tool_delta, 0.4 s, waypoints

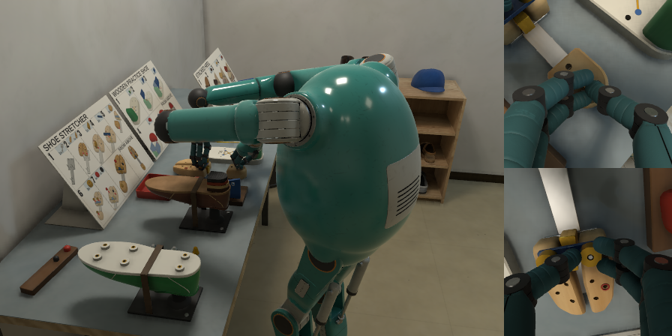R -178 779 1472, 0 100 -1, -37 -1 -93, 12, tips 0 -15 145, 12 13 146, -12 16 146. L -42 773 1453, -29 82 49, 86 1 50, 0, tips 0 6 145, 12 -3 146, -12 -3 146. Base. Camera 834, 0 48 88, 100 0 0

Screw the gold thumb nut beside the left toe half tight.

R498499500501500595488t500507497i500494498m500493497 L497500502500499500500t500497499i500502499m500502500 B500500500
